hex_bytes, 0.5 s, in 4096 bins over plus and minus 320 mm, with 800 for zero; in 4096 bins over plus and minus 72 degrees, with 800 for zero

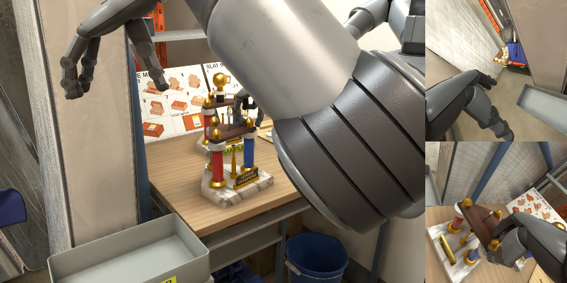R 100 313 916, 1 100 2, -90 0 43, 31, tips 16 23 124, 26 71 125, 6 70 124, -13 40 66. L -137 101 478, 1 100 1, 100 -1 1, 96, tips 17 13 122, 29 -106 123, 6 -107 125, -18 -107 121. Base. Camera 509, -1 38 93, 100 3 0

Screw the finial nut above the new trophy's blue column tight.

7F97FD8007FC7FD395AB2800800800800800800800800800801800806800800800800800800000800800800800800800800800800800800800800800800
